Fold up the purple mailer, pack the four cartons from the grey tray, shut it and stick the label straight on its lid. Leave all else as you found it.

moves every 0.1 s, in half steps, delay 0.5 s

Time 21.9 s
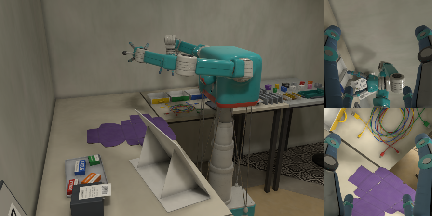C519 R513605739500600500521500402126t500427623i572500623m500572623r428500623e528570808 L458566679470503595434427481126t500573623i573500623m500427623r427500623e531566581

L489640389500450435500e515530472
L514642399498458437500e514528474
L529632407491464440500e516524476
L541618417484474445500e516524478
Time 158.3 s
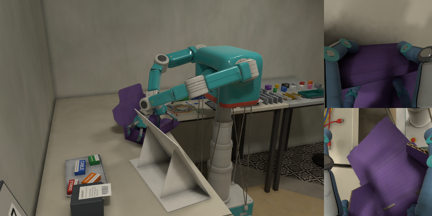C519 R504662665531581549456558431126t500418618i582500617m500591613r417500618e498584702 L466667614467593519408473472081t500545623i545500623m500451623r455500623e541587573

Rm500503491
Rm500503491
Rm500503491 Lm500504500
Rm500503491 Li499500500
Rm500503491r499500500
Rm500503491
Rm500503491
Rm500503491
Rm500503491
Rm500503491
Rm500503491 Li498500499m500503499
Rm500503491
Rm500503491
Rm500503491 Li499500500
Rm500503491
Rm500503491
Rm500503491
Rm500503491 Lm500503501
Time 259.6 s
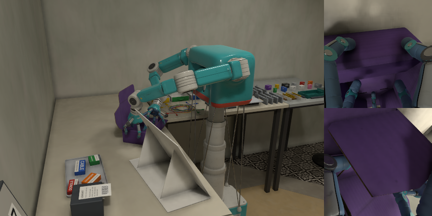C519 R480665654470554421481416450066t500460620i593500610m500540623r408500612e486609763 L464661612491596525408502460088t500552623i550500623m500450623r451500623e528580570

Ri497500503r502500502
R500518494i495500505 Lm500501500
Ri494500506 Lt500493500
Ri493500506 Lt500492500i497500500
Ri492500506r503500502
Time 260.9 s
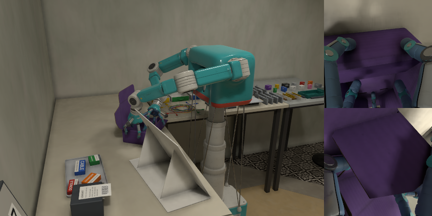C519 R480665654471554421482416449065t500461620i589500614m500540623r405500609e486609763 L464661612491596525409502460087t500551623i550500624m500450623r451500623e528580570

Ri498500502
L502502507500502500500t500497500i500500499m500505500r505500500
L503504497496496499500t500499500
L503508490490492497500i501500500m500505500r505500500
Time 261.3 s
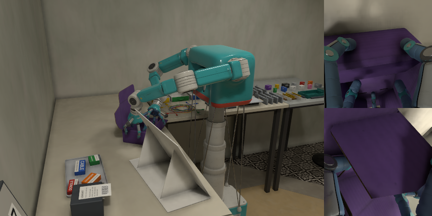C519 R480665654471554421482416449065t500461620i595500609m500540623r406500611e486608763 L464661612491596525409502460087t500550623i550500624m500450623r451500623e528580570

R500518494 L503514488486494498500t500499500m500505500r505500500
L502518492484498500500m500505500r505500500
Rr504500503 L502518494484498500500m500505500r505500500
L502518494485498500500m500505500r505500500
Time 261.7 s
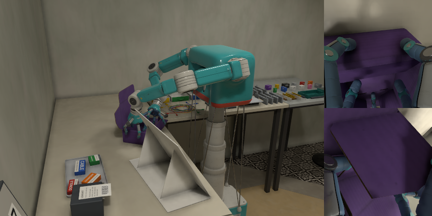C519 R480665654471554421482416449065t500461620i594500610m500540623r406500611e486608763 L464661611490597523409501458084t500551623i550500623m500453623r454500623e528580570

Rr503500502 L500516494485498500500m500505500r505500500
L498516493487498501500m500505500r505500500
L497514495492500498500m500505500r505500500
L498512493m500499500r505500500
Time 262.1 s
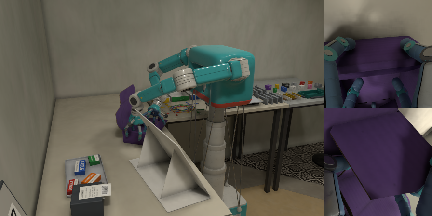C519 R480665654471554421483416449065t500461620i594500610m500540623r407500612e486608763 L465665609490599512411497455079t500550623i551500623m500458623r459500623e527579573

L497510495499500496500r505500500
L497508495499500496500m500498500r505500500
L497506495t500496500i495500500m500505500r504500499
L498502493t500492500i490500500m500510499r509500498
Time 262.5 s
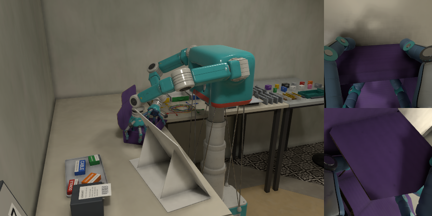C519 R480665653471553420483415450065t500462620i594500610m500540623r408500612e486609763 L465668608491600503411493455075t500550623i551500623m500462623r464500623e525580576

Lm500510499
L497500495t500493499i491500499m500509498r509500498
L497498495t500493499i492500499m500509498r509500498
L499496496t500493499i492500499m500508499r509500498
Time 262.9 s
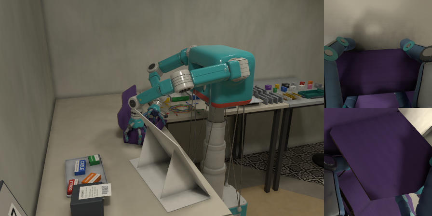C519 R480665653471553420483415450065t500462620i594500610m500540623r409500613e486609763 L464670607493600502411495455074t500549623i550500623m500461623r468500623e525582578

L499494496t500493499i492500499m500509499r510500498
L499494496t500493499i491500498m500509498r511500497
L499494498t500492499i491500498m500510497r512500496
L499492498t500492499i491500498m500510497r512500496
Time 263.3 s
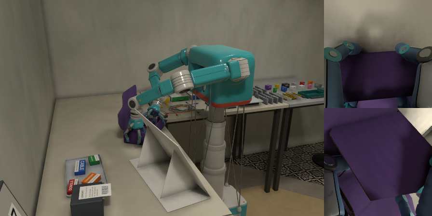C519 R480665653471553420483415450065t500462620i594500610m500540623r409500613e486609763 L464670607493600502411495455054t500540623i539500623m500472621r475500622e525582578

L501490498t500492498i491500498m500510497r512500496
L501492498t500492498i491500498m500509497r512500496
Lt500492498i490500497m500509497r512500495
Lt500491498i490500497m500508498r511500495
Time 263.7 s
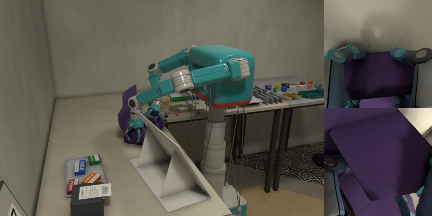C519 R480665653471553420483415450065t500462620i594500610m500540623r409500613e486609763 L464670606493600502411495455039t500532622i531500621m500480620r483500621e525582577

Lt500491497i489500496m500508497r513500494
Lt500490497i487500496m500510496r514500493
Lt500489496i486500495m500512494r516500491
Lt500488495i485500494m500513493r517500489
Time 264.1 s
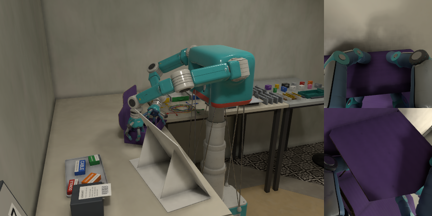C519 R480665653472553420483415450065t500462620i594500610m500540623r410500614e486609763 L464668606493600502411495455021t500525621i523500620m500490617r492500619e525581577

L501498504t500488495i485500493m500513492r518500488
Lt500488494i484500491m500514490r519500486
Lt500487494i483500491m500515490r520500485
Li482500491m500516489r521500484
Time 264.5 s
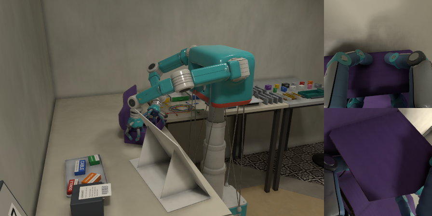C519 R480665653472553420483415450064t500462620i594500610m500540623r410500614e486609763 L464668605493600502411495455015t500521621i520500620m500493618r494500620e525581577

Lt500486493i481500490m500517488r522500483
Li480500489m500518487r523500482
Lt500485492i479500488m500519486r524500481
Li478500487m500520485r525500479
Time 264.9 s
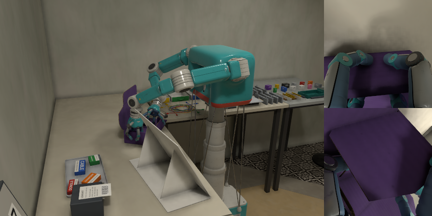C519 R480665653472553420483415450064t500462620i594500610m500540623r410500614e486609763 L464668605493600502411495455013t500520621i519500620m500493618r495500620e525581577

Lt500487493i481500490m500517488r522500483
Lt500489495i484500492m500515490r520500485
Lt500490496i486500493m500513492r518500487
L503504505t500491496i487500494m500512493r517500488
L503508505t500492496i488500494m500511493
Rr503500502 L500508506i489500495m500510494r516500489
Rr501500501 L502512507t500493496i490500495r515500489
L503516505t500493497m500509495r515500490
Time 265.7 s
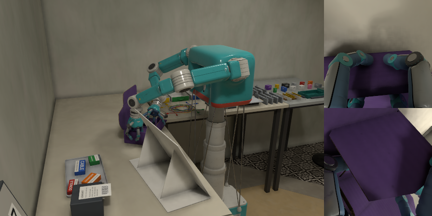C519 R480665653472553420483415450064t500462620i594500610m500540623r410500614e486609763 L464668605493600502411495455013t500520621i519500620m500493618r495500620e525581577

L503516505i490500496
Rr501500501 L503516505t500494498i491500496r513500492
hold
hold
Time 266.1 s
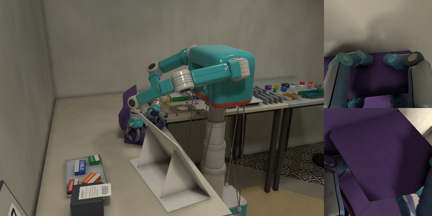C519 R480665653471553420483415450065t500462620i594500610m500540623r410500614e486609763 L464669605493600502411494455013t500520621i519500620m500493618r495500620e525581577

Lt500496499i494500498m500505497r508500496
Lt500499500i499500500m500501500r502500500
Lt500500499i500500501m500501500r501500500
Lt500500499i499500500m500501500r501500499
Lt500499500i499500500m500501499
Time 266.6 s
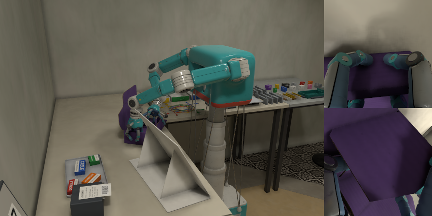C519 R480665653472553420483415450064t500462620i594500610m500540623r410500614e486609763 L464669605492600502411494455013t500520621i519500619m500493618r495500620e525582577

hold
hold
hold
Li498500499
Lt500498499r503500498
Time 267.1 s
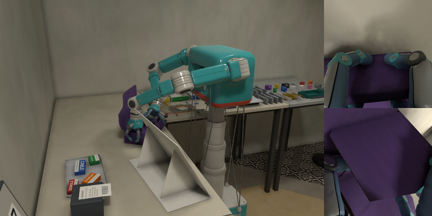C519 R480665653472553420483415449064t500462620i594500610m500540623r410500614e486609763 L464670605493600502411494455016t500522620i520500620m500492619r493500621e525582577

Lt500497499
Lr504500498
hold
Lt500497499i497500499
Lr505500498
Lt500496499
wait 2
Lt500500499i501500500m500498500r501500498
Lt500501499
Lt500501499i502500500r500500498
Lt500501499
Li501500500r500500499
Lt500501500i501500500r500500499
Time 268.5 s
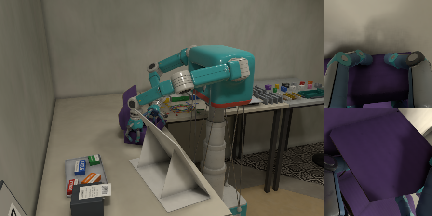C519 R480665653472553420483415449064t500462620i594500610m500540623r410500614e486609763 L464670605493600502411494455016t500521621i520500620m500492619r493500620e525582577

hold
hold
Lt500500501r500500501
hold
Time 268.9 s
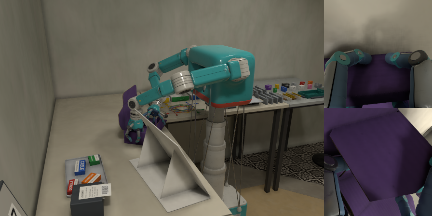C519 R480665653472553420483415449064t500462620i594500610m500540623r410500614e486609763 L464671606493600502411495455020t500523620i522500620m500490619r492500619e525583577

Lr500500501
hold
hold
L498498501503500513500t500499500e504484487
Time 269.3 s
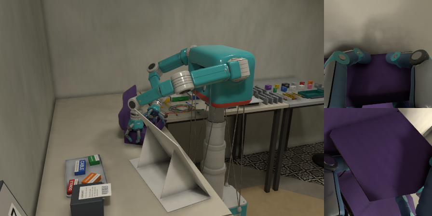C519 R480665653472553420483415449064t500462620i594500610m500540623r410500614e486609763 L464671606493600502411495455021t500525620i523500620m500490619r492500619e525583577

L496496501507498527500
L496494501510496532500i499500500r499500500
L496492501510498532500
L494490500510498532500t500498499
L494492500510496532500i498500500m500500499r501500500
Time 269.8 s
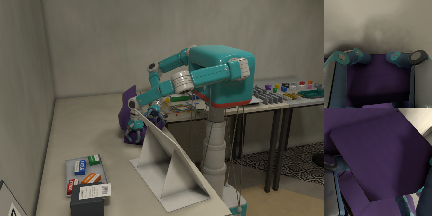C519 R480665653472553420483415449064t500462620i594500610m500540623r410500614e486609763 L464671606489599503411491455022t500525621i523500620m500490619r491500620e525581576

L496494501510498530500
L496494501510498530500i497500499
L496494501510498532500i497500499
L496492501509498529500m500501500
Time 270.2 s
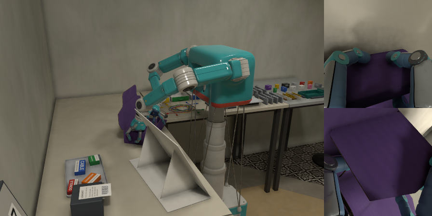C519 R480665653472553420483415450064t500462620i594500610m500540623r410500614e486609763 L462670606466593509416474452022t500525621i524500620m500489619r490500620e529577568

L496494499505498518500
Li496500499m500502500
Lr502500499
Lm500502499
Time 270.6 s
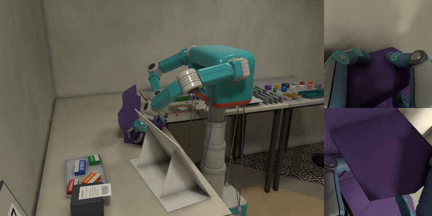C519 R480665653472553420483415450064t500462620i594500610m500540623r410500614e486609763 L461668607445582516425459448022t500524621i524500621m500488619r490500620e534580561

Li496500498m500502499
hold
L498508499r502500499
L498514501t500501500
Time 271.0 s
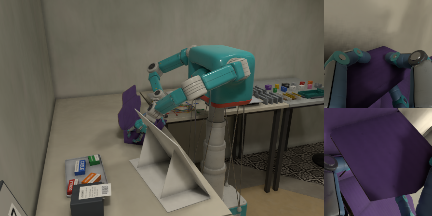C519 R480665653472553420483415450064t500462620i594500610m500540623r410500614e486609762 L461667607439577517428455446022t500524621i524500621m500489619r490500620e537584558

L499520502
L500524500
hold
Lt500497500
Lt500496500m500499500
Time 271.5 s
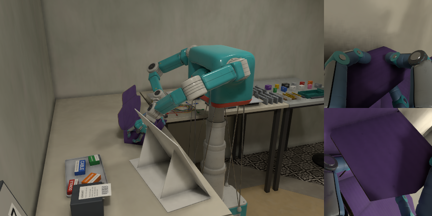C519 R480665653472553420483415450064t500462620i594500610m500540623r410500614e486609762 L460668607439577517428455446020t500523620i523500620m500490619r491500620e537585558

Lt500496500i498500500
Lt500503502i502500503m500496503r499500501
L499520502t500495499i492500499m500506498r509500496
Lt500488495i482500493m500516491r518500489
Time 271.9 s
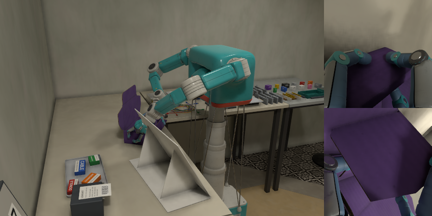C519 R480665653471553420483415450064t500462620i594500610m500540623r410500614e486609762 L460668607440578516428456447021t500525621i522500619m500490618r491500620e536584559

L498520501502502507500t500484492i478500489m500520487r521500485
Lt500485492i477500488m500518488r520500486
L499518502m500517489
Lt500486493
hold
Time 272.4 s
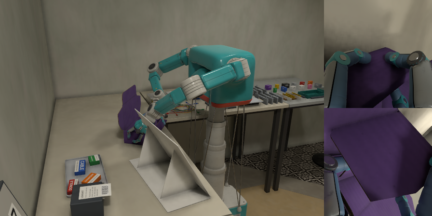C519 R480665653471553420483415450064t500462620i594500610m500540623r410500614e486609762 L461668607440578516428456447017t500522621i521500621m500491619r493500620e536584559

hold
L499522504
L499526504
L499530502
L499532502
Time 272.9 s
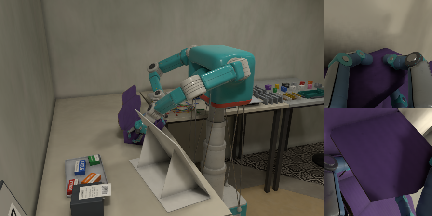C519 R480665653471553420483415450064t500462620i594500610m500540623r410500614e486609762 L460668607440578516428455447012t500519621i520500620m500494618r494500619e536584559

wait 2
L499520504505502505500t500493497i488500495m500509495r511500494
L499508504507504504500t500499500i499500500m500501500r501500500
L499498504511504505500t500501500i501500500m500499500r499500500
L499490504511506505500t500502500i503500500m500497500r497500500
L499490504512508503500
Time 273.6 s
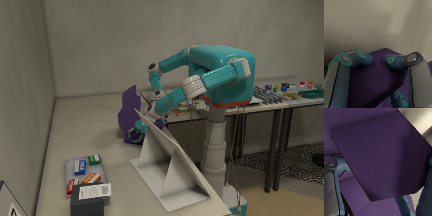C519 R480665653471553420483415450064t500462620i594500610m500540623r410500614e486609762 L460669606440578516428455447012t500519621i519500620m500494618r494500619e536584559

L498496501510510501500t500501499
L498504499r500500499
L498510501i498500499
L499514502m500501499
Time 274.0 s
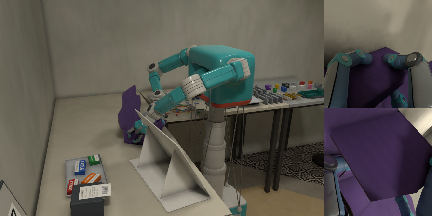C519 R480665653472553420483415449064t500462620i594500610m500540623r410500614e486609763 L461668607441578520427458447016t500521621i522500621m500492619r492500620e537583558

L500514500502500501500t500499500
L500514500i498500500
L501516502
Lt500499500
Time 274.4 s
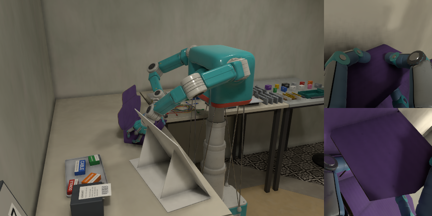C519 R480665653472553420483415450064t500462620i594500610m500540623r410500614e486609763 L460668607442577527424460448020t500523621i524500621m500490619r491500620e537582558

L501510502r501500500
hold
Lt500499499
L501510504
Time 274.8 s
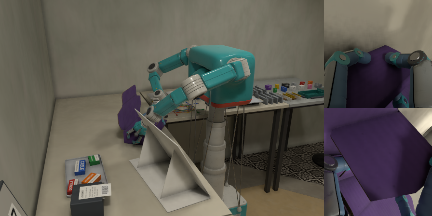C519 R480665653472553420483415450064t500462620i594500610m500540623r410500614e486609762 L460669607442576528424460448019t500523621i522500620m500491618r491500619e537583558

L501514504
L501518502t500499500i500500501
L501520504
L501520504
Lm500500501
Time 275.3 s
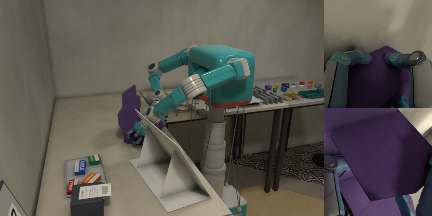C519 R480665653472553420483415449064t500462620i594500610m500540623r410500614e486609762 L460670607442576528424461449018t500522620i522500620m500491618r491500620e536583558

Li501500500
L501518504
Li501500499
L501516504
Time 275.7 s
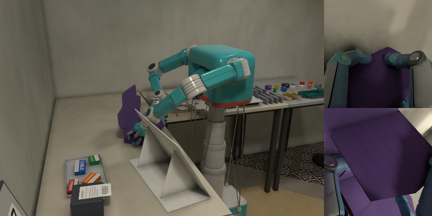C519 R480665653471553420483415449064t500462620i594500610m500540623r410500614e486609762 L460671606442577528423461449018t500522620i522500621m500491618r491500620e536583559

L501506504499498502500
L501496504498498501500m500501499r502500499
L498490506495494503500
L498486506493490504500t500499499i499500500
L500490506488486507500i498500500
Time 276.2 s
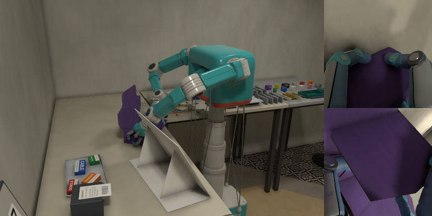C519 R480665653472553420483415450064t500462620i594500610m500540623r410500614e486609762 L460671606443577528423462449018t500522621i523500621m500490619r491500620e535583559

L500494508487486509500t500499500i496500500
L500496508494488513500t500498501
L499500510499490518500m500503498
L499506510501490519500m500505497
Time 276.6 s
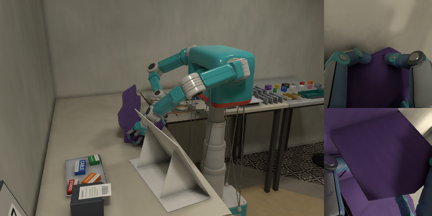C519 R480665653472553420483415449064t500462620i594500610m500540623r409500613e486609763 L461669606442578524424460449018t500522620i523500620m500490619r491500620e536582559

L500512508500490516500t500499500r504500498
L499512510500490515500m500506497r505500497
L499518510500490515500m500507497
L502522509m500507496
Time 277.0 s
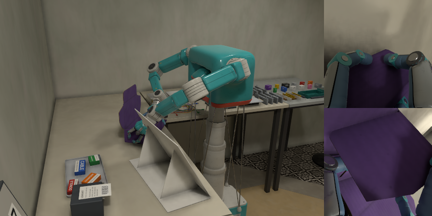C519 R480665653472553420483415449064t500462620i594500610m500540623r410500614e486608763 L461668606435574521429452448019t500520621i520500620m500488620r489500621e540588555

L502526509499490512500m500508496r506500497
Lr506500496
L502528509m500509495
Lr507500496
